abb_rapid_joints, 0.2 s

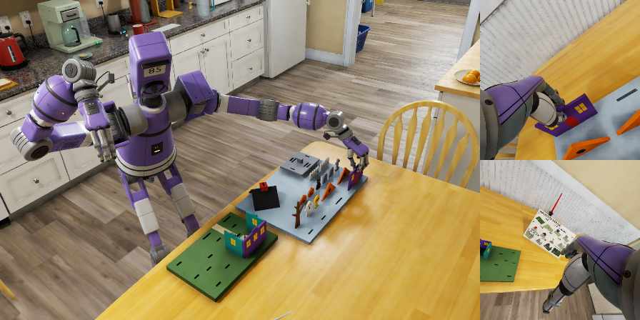R joints 152 60 -65 106 -89 115 -128, 418 -275 497, 0 0 -100, 99 -15 0, 96, tips 15 -12 123, 21 106 124, 4 106 125, -13 107 122. L joints 79 62 -31 40 74 -50 -18, 563 655 95, 8 3 -100, -95 -30 -9, 1, tips 15 -39 124, 24 -54 126, 6 -55 125, -10 -40 61. Torso joints 402. Base. Camera 1500 -505 1111, -71 44 -55, 56 83 -5
T_ROB_R: MoveAbsJ [152.0,59.8,-65.2,106.1,-89.1,115.4,-127.8], vmax, fine, tool0;
T_ROB_R: g_MoveTo 96.0;
T_ROB_R: Set_thumb [15.0,-12.0,123.1];
T_ROB_R: Set_index [21.1,105.6,124.2];
T_ROB_R: Set_middle [4.0,106.2,125.3];
T_ROB_R: Set_ring [-12.5,106.7,121.6];
T_ROB_L: MoveAbsJ [78.8,62.1,-31.2,40.1,74.1,-49.8,-18.5], vmax, fine, tool0;
T_ROB_L: g_MoveTo 1.0;
T_ROB_L: Set_thumb [15.2,-38.6,123.9];
T_ROB_L: Set_index [24.1,-54.4,125.5];
T_ROB_L: Set_middle [6.0,-54.7,125.0];
T_ROB_L: Set_ring [-10.0,-40.2,60.9];
Set_torso [402.1];
Set_base [0.0,0.0,0.0];

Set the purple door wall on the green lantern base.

T_ROB_L: MoveAbsJ [78.8,62.1,-31.2,40.1,74.1,-49.8,-18.4], vmax, fine, tool0;
T_ROB_L: g_MoveTo 0.0;
T_ROB_L: Set_thumb [17.1,-54.7,118.0];
T_ROB_L: Set_index [22.0,-45.7,122.4];
T_ROB_L: Set_middle [5.5,-46.8,121.3];
T_ROB_L: Set_ring [-10.0,-40.2,58.7];
Set_base [0.0,0.1,0.0];
